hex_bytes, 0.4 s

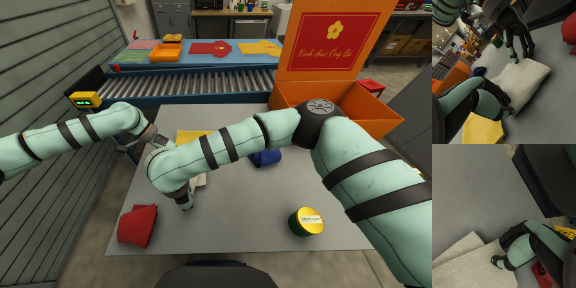R -90 451 178, -13 79 60, 17 61 -77, 27, tips 13 20 104, 18 59 105, 3 60 105. L -156 443 292, 5 100 -1, -98 5 19, 7, tips 13 -29 105, 17 -49 105, 3 -49 105. Base. Head 0 36. Camera 474, 0 77 64, 100 0 0

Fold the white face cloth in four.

7F479F8478107F07E5A9080080080080080080080080080080180180F800800800E91800800800800800800800800800800800800800800
